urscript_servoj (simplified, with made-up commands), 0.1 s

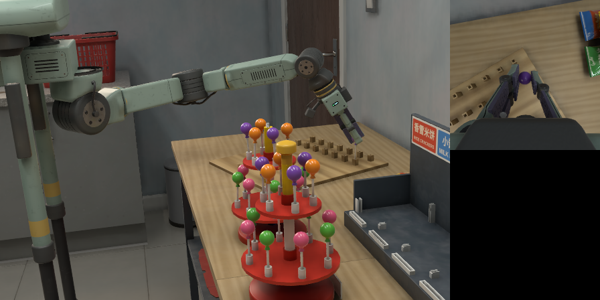R joints -39 90 79 74 105 72 156, 962 3 96, 49 -10 -86, -20 -98 0, 22. Torso joints 621. Base. Camera 358 -1520 544, 14 95 -28, 98 -17 -6
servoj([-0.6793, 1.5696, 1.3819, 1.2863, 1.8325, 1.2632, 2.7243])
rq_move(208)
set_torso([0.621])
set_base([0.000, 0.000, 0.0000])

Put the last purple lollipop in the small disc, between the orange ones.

servoj([-0.6759, 1.6192, 1.3500, 1.2946, 1.7896, 1.3079, 2.7306])
rq_move(218)
set_base([0.000, 0.000, -0.0002])
